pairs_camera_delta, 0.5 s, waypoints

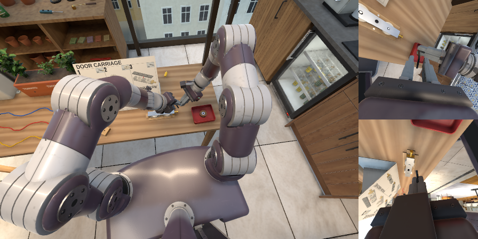R 15 -88 810, -52 52 67, 49 83 -27, 4. L -20 -73 748, 47 -1 88, 72 -58 -39, 24. Camera 831, 0 -44 -90

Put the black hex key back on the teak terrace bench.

R: position x=+7 y=-6 z=+8 rotation rx=+2.0 ry=+0.7 rz=-2.6 grip=-4 | L: position x=-62 y=+3 z=-31 rotation rx=+2.0 ry=-4.7 rz=-6.8
